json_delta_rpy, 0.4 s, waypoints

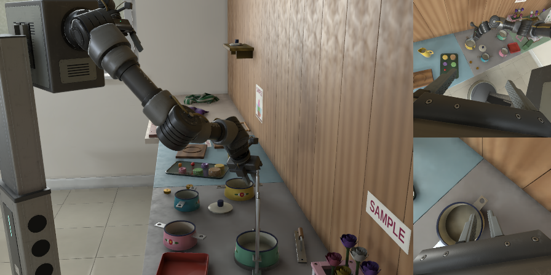R 545 -441 63, 50 7 -86, 31 -94 11, 26. L 323 -10 532, 10 -61 -78, -96 -27 8, 110. Base. Camera -499 -1435 659, 62 74 -28, 76 -65 -2

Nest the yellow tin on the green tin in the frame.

{"right": {"position": {"x": -0.1, "y": 0.4, "z": -27.5}, "rotation": {"roll": 0.0, "pitch": -0.1, "yaw": -0.1}}, "base": {"forward": -0.1, "left": 0.0, "turn_left": 0.0}}
